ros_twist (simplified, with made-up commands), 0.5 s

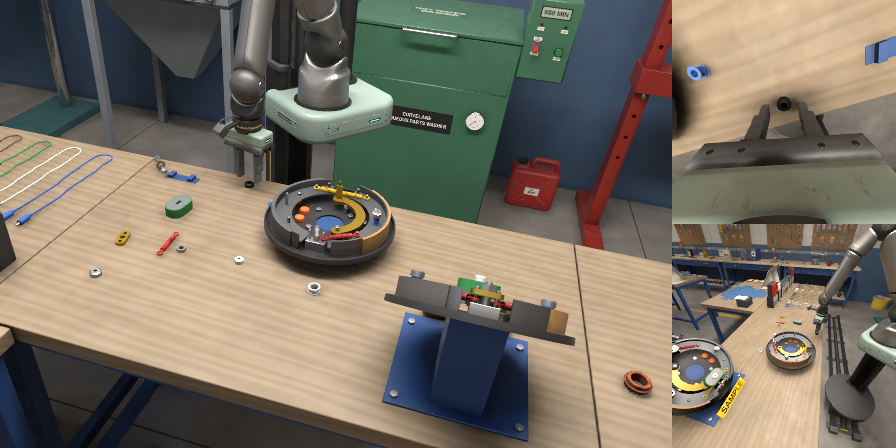R 213 -331 833, 0 0 -100, -91 -41 0, 41. Base. Camera 1275 -892 1507, -65 51 -56, 58 81 7

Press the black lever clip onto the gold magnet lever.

twist: {linear: {x: -0.001, y: 0.000, z: -0.039}, angular: {x: 0.00, y: 0.00, z: 0.00}}
gripper: {position: 0.041}
cmd_vel: {linear: {x: 0.000, y: 0.000}, angular: {z: 0.000}}
